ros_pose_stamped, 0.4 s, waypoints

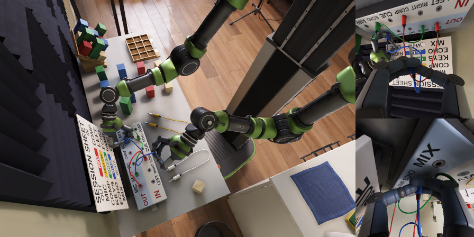R 626 -180 834, -10 60 -79, -96 -27 -8, 0, tips 0 -4 124, 12 0 125, -12 15 132. L 573 -20 983, 68 -38 -63, 54 84 7, 0, tips 0 7 126, 12 1 128, -12 -14 132. Base. Camera 679 176 1747, -32 -32 -89, -80 60 7
right_pose: {position: {x: 0.6265, y: -0.1798, z: 0.8340}, orientation: {x: -0.763, y: 0.562, z: 0.232, w: 0.222}}
right_gripper: {position: 0.0000}
right_thumb: {thumb_x: 0.0000, thumb_y: -0.0040, thumb_z: 0.1240}
right_index: {index_x: 0.0115, index_y: -0.0004, index_z: 0.1247}
right_middle: {middle_x: -0.0115, middle_y: 0.0153, middle_z: 0.1320}
left_pose: {position: {x: 0.5733, y: -0.0202, z: 0.9830}, orientation: {x: 0.269, y: 0.861, z: -0.089, w: 0.422}}
left_gripper: {position: 0.0000}
left_thumb: {thumb_x: 0.0000, thumb_y: 0.0071, thumb_z: 0.1264}
left_index: {index_x: 0.0115, index_y: 0.0014, index_z: 0.1277}
left_middle: {middle_x: -0.0115, middle_y: -0.0139, middle_z: 0.1317}
base: {forward: 0.0000, left: 0.0000, turn_left: 0.000}

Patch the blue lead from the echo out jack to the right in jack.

right_pose: {position: {x: 0.6258, y: -0.1803, z: 0.8316}, orientation: {x: -0.763, y: 0.561, z: 0.229, w: 0.225}}
right_thumb: {thumb_x: 0.0000, thumb_y: 0.0070, thumb_z: 0.1164}
right_index: {index_x: 0.0115, index_y: -0.0039, index_z: 0.1232}
right_middle: {middle_x: -0.0115, middle_y: -0.0047, middle_z: 0.1205}
left_pose: {position: {x: 0.5751, y: -0.0212, z: 0.9825}, orientation: {x: 0.265, y: 0.863, z: -0.089, w: 0.420}}
left_thumb: {thumb_x: 0.0000, thumb_y: 0.0005, thumb_z: 0.1229}
left_index: {index_x: 0.0115, index_y: 0.0050, index_z: 0.1255}
left_middle: {middle_x: -0.0115, middle_y: -0.0039, middle_z: 0.1259}
base: {forward: 0.0000, left: -0.0007, turn_left: 0.000}
